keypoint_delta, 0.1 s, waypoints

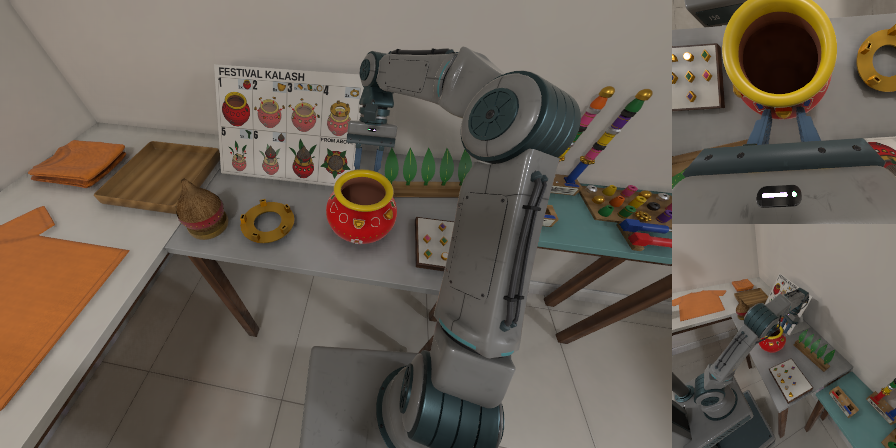R 75 438 526, -9 90 -44, -99 -2 15, 35. Base. Camera 557, 0 77 64, 100 0 0

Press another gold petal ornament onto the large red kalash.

R500501499504501500496501501 B500500500
